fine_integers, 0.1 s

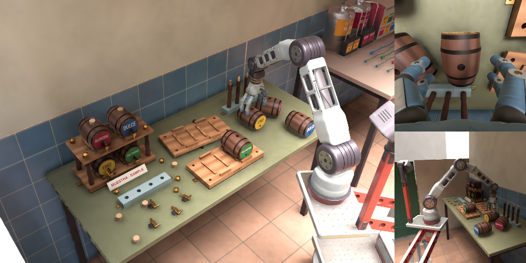R 523 -554 120, 0 0 -100, 80 60 0, 109, tips 18 -63 147, 18 63 147, -18 62 147, -18 -63 147. Base. Camera 925 1134 1329, -5 -78 -63, -100 6 0
52319,-55361,12025,-14096,-28065,60,10943,1841,-6290,14670,1842,6253,14678,-1842,6249,14656,-1842,-6271,14665,0,0,0

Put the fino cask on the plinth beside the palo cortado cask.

52459,-55428,10503,-13980,-28122,48,10986,1841,-6302,14667,1842,6288,14670,-1842,6252,14713,-1842,-6284,14677,8,2,1
